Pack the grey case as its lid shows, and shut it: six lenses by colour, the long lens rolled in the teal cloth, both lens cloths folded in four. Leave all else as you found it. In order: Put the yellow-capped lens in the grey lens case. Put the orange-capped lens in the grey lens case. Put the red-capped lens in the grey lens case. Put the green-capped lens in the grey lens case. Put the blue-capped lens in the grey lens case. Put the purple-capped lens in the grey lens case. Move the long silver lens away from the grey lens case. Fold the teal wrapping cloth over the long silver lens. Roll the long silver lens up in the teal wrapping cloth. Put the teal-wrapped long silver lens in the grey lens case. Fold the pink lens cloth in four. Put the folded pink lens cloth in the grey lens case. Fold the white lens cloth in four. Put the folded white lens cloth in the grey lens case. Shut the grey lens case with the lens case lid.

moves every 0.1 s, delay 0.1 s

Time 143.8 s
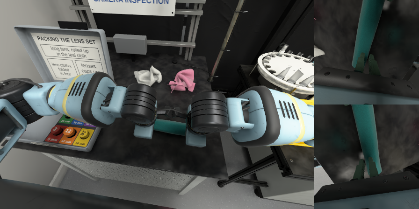C550 R524609307502596529514471595014e599562279 L491609311506595529486530406013e411563303 E508550

R500504494 L499503494
R500503494 L499502494
R500502494 L499502495
R499501496 L500502497
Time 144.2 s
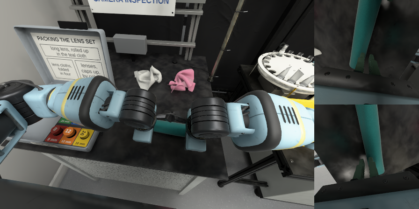C550 R524611304502596529514471595014e599563279 L490610309506596529486529405013e410564302 E508550

hold
R500500500
hold
R500499500 L500499500
R501495500 L500496500
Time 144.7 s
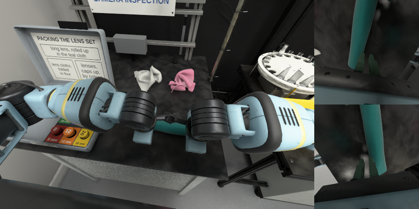C550 R524610303502596529514471595014e599563279 L490611308506596529486529405013e410564302 E508550

R502490500 L500491500
R504481500 L501483501
R507475500500501500504 L503478502499500501509
R512477501497505502500 L506482503494500501500
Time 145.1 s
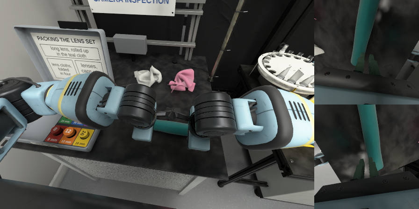C550 R526603303502596529515471595018e601559279 L491604309505596528486529405019e412561304 E508550

R517484503494510504503 L509489505490500502513
R521489504493513504500 L512494507487500502500
R522491504493514505503 L513495508487500502510
R523491505493514505500 L513496508487500502500
